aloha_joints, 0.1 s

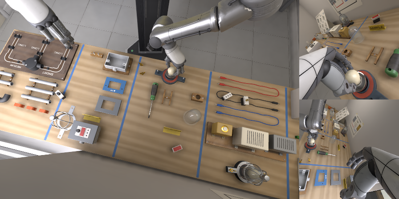R joints 55 101 -44 132 104 -51 4, 512 -335 1240, 0 0 -100, 71 71 0, 68, tips 12 9 134, 26 92 135, 7 93 136, -11 44 71. L joints 89 26 -109 107 -120 87 -27, 490 89 939, 0 0 -100, -70 -72 0, 34, tips 14 -25 134, 26 -75 136, 7 -75 135, -11 -46 60. Torso joints 855. Base. Camera 865 -52 1675, -27 2 -96, 2 100 2
[1.553, 0.461, -1.904, 1.863, -2.089, 1.522, -0.478, 0.33, 0.014, -0.025, 0.134, 0.026, -0.075, 0.136, 0.007, -0.075, 0.135, -0.011, -0.046, 0.060, 0.962, 1.767, -0.771, 2.310, 1.810, -0.885, 0.073, 0.65, 0.012, 0.009, 0.134, 0.026, 0.092, 0.135, 0.007, 0.093, 0.136, -0.011, 0.044, 0.071, 0.855, 0.000, 0.000, 0.000]

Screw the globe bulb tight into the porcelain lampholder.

[1.567, 0.473, -1.928, 1.902, -2.151, 1.476, -0.538, 0.18, 0.014, -0.036, 0.132, 0.026, -0.070, 0.135, 0.007, -0.071, 0.134, -0.011, -0.046, 0.061, 0.962, 1.766, -0.771, 2.309, 1.811, -0.886, 0.073, 0.66, 0.012, 0.008, 0.134, 0.026, 0.093, 0.135, 0.007, 0.093, 0.136, -0.011, 0.043, 0.071, 0.854, 0.000, 0.000, 0.000]
